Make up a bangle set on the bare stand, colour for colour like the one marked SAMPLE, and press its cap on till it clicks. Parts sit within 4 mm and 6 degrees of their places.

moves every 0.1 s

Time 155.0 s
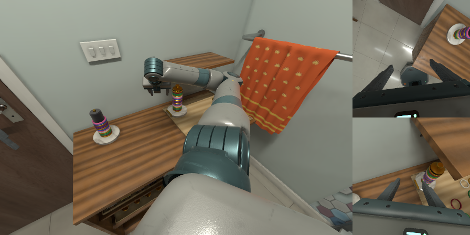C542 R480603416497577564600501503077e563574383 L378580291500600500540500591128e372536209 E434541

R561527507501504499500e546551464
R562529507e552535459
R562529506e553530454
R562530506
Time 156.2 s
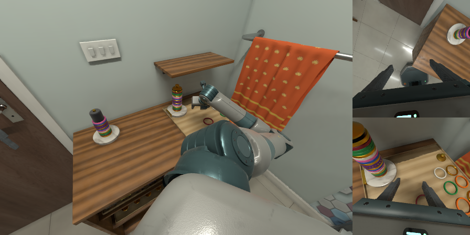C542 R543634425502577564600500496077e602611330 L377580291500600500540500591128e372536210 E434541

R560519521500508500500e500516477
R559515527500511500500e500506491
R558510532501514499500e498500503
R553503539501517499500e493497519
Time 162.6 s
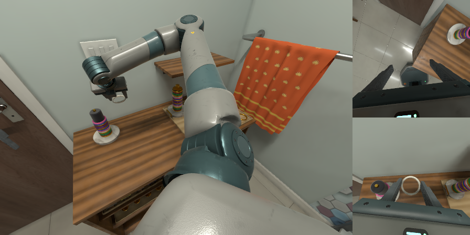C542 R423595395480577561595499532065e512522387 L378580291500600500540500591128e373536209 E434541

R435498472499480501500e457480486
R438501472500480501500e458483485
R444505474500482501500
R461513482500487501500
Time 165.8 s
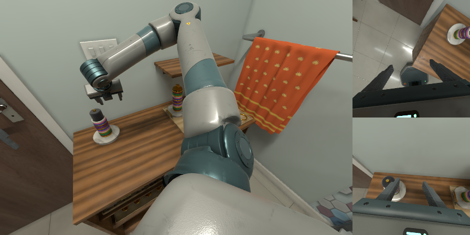C542 R420596393472577558590500543080e510515384 L378580291500600500540500591128e373536209 E434541

R563493531500516500500e551520510
R563495530500515500500e553525509
R564498529501514499500e554531508
R565501528501513499500
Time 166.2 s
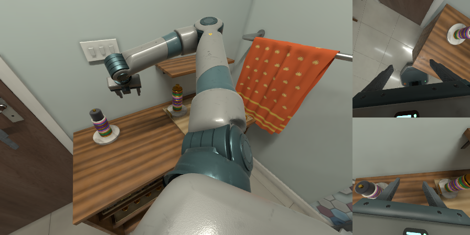C542 R442595403482577562596501527080e531524387 L378580291500600500540500591128e373536209 E434541

R566504526501512499500
R566507524500511499500
R565510522500510499500
R563513519501508499500e549593492
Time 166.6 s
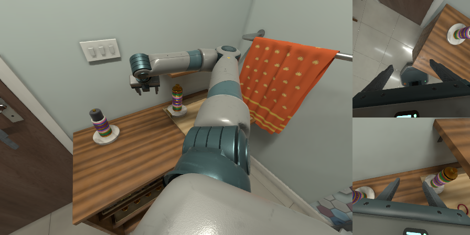C542 R465597412490577563599501515080e552546388 L378580291500600500540500591128e372536209 E434541

R562516516501507500500e544597483
R564518515501507499500
R565520514501506499500e541578467
R566522512501505499500e545559461
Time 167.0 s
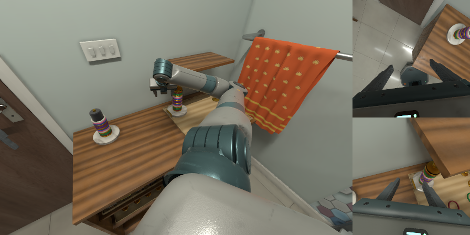C542 R486604417493577563600501509080e568580380 L378580291500600500540500591128e372536209 E434541

R566524511501504499500e549542457
R565526510e548537453
R564527509501503499500e544537450
R563527508
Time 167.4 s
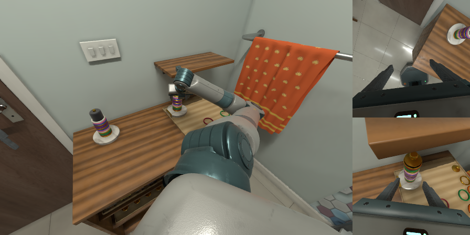C542 R509614421496577563600501506080e585596363 L378580291500600500540500591128e372536209 E434541

R562528507501502499500
R562528507e531532443
R561528506501502499500e526530444
R561528507e523524446
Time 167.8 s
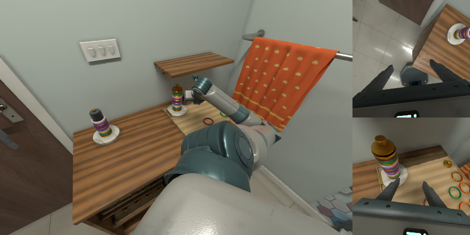C542 R530625423497577564600500504080e596608342 L378580291500600500540500591128e372536209 E434541

R561527508501502500500e521516450
R562525511501503500500e518511456
R562523513501505500500e514508464
R562521517500506500500e510505472
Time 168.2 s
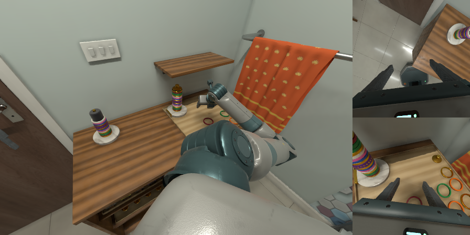C542 R552634428499577564600501500080e603613326 L377580291500600500540500591128e372536210 E434541

R562519520500507499500e508502480
R562516524501509499500e504500490
R560514527501510500500e501500499
R559509532501513500500e498498509
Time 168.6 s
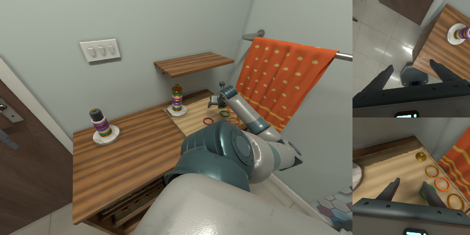C542 R574640437506577563599500490080e605613321 L377580291500600500540500591128e372536210 E434541

R557504536500515500500e494495520
R553498541500517499500e490491531
R549495544501518499500e487489539
R538500539501516499500e486492536
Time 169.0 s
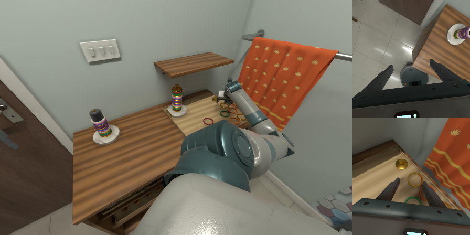C542 R593641452519577561595500470080e603610329 L377580291500600500540500591128e372536209 E434541

R527507530501513499500
R514507517501508500500
R505503507
hold
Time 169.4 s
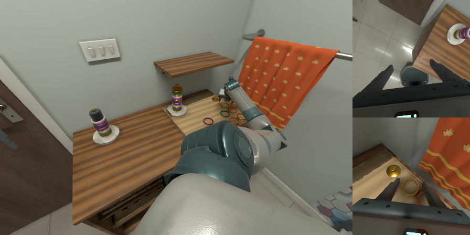C542 R598643457524577559592500462080e600609336 L377580291500600500540500591128e372536209 E434541

hold
hold
hold
hold
R500507500
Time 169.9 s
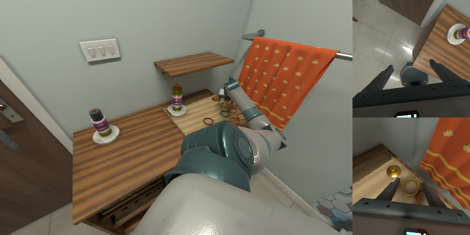C542 R598643458525577559592500461080e599609336 L377580291500600500540500591128e372536209 E434541

R500514500
R500517499
R500514499
R500508499
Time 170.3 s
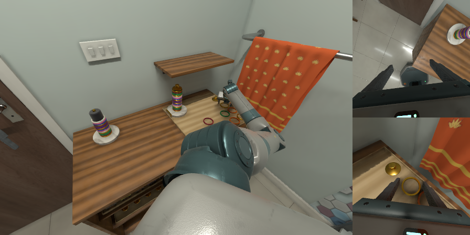C542 R598649458524577559592500461080e599611336 L377580291500600500540500591128e372536209 E434541

hold
hold
R501499498500500500481
hold
